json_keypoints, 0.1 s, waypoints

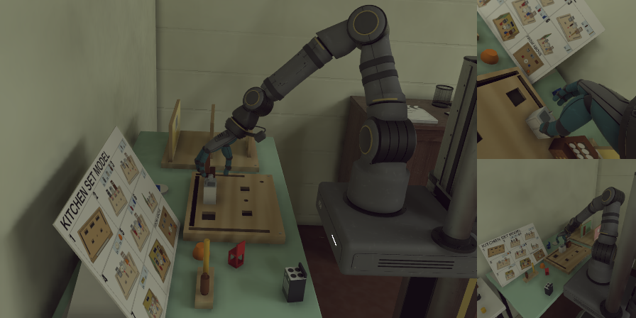R 445 -136 101, 1 -1 -100, 98 19 1, 47, tips 12 10 105, 18 69 105, 3 69 105. Base. Camera 449 933 621, -6 -91 -41, -100 3 6
{"arm": {"points": [443.6, -135.2, 221.0, 411.6, -142.7, 100.8, 477.5, -130.1, 101.2], "thumb": [12.3, 9.6, 104.5], "index": [17.8, 69.1, 105.3], "middle": [3.2, 69.5, 105.5]}, "base": [0.0, 0.0, 0.000]}

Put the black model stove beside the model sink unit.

{"arm": {"points": [428.0, -106.4, 221.4, 399.0, -121.7, 101.2, 459.2, -91.1, 101.7], "thumb": [12.4, 9.3, 104.5], "index": [17.8, 69.3, 105.4], "middle": [3.3, 69.7, 105.5]}, "base": [0.1, 0.8, -0.001]}
